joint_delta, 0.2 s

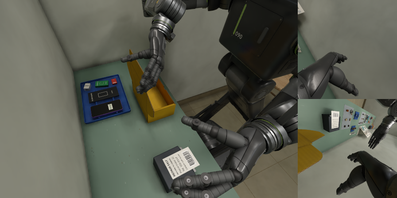R joints 80 26 -69 112 49 -63 -45, 514 38 354, 90 3 -44, -18 94 -30, 96, tips 15 -12 123, 21 106 124, 4 106 125, -13 107 122, -28 104 102. L joints 20 6 21 135 19 -70 79, 492 311 406, 84 -54 -6, -54 -84 1, 96, tips 15 12 123, 21 -106 124, 4 -106 125, -13 -107 122, -28 -104 102. Torso joints 378. Base. Camera 585 393 676, -20 -60 -77, -95 33 0

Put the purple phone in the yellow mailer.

R500504502508500498503500t500500500i500500500r500500500 L499499499507498496502500 B541515453
